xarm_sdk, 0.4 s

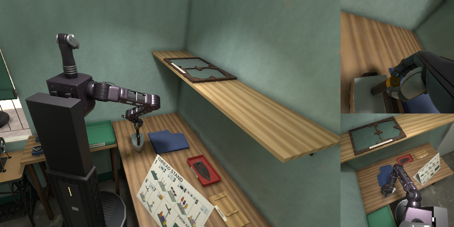R 398 -243 136, 0 0 -100, 94 -35 0, 18, tips 13 24 104, 20 54 105, 5 54 106, -8 35 47, -19 36 42. Base. Camera -804 -671 1048, 85 12 -51, 19 -98 8
arm.set_servo_cartesian([398.3, -243.3, 136.2, 179.9, -0.2, 69.6])
arm.set_gripper_position(189)
arm.move_thumb(12.7, 23.7, 104.5)
arm.move_index(19.9, 54.4, 105.3)
arm.move_middle(5.0, 54.1, 105.5)
arm.move_ring(-8.2, 35.3, 47.2)
arm.move_little(-18.5, 35.5, 42.5)
base.move(0.0, 0.0, 0.0)

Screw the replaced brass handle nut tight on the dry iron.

arm.set_servo_cartesian([398.7, -243.2, 136.7, 179.5, -0.3, 97.1])
arm.set_gripper_position(292)
arm.move_thumb(13.0, 17.8, 104.6)
arm.move_index(20.1, 60.2, 105.1)
arm.move_middle(5.0, 59.9, 105.6)
arm.move_ring(-8.2, 34.3, 47.2)
arm.move_little(-18.3, 35.5, 42.3)
base.move(-0.1, 0.2, 0.0)
